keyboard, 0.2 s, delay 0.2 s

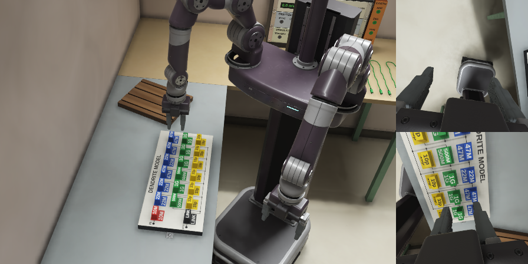R -34 1076 1211, 1 100 0, -100 1 9, 38. L 280 1024 748, 0 100 0, -80 0 60, 94. Base. Camera 1270, 3 67 74, 100 -4 0

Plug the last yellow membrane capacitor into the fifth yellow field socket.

esc
